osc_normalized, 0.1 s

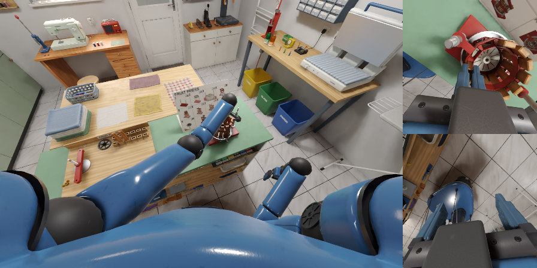R 300 -399 950, 0 0 -100, -34 -94 0, 94. L 628 -101 1027, 11 13 -99, 81 -59 1, 9. Base. Camera 102 1 1704, 56 1 -83, 1 -100 0

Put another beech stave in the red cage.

[0.000, 0.000, 0.000, 0.000, 0.000, 0.000, -1.00, 0.000, 0.000, -0.020, 0.005, -0.003, 0.001, 0.50, 0.000, 0.000, 0.000]
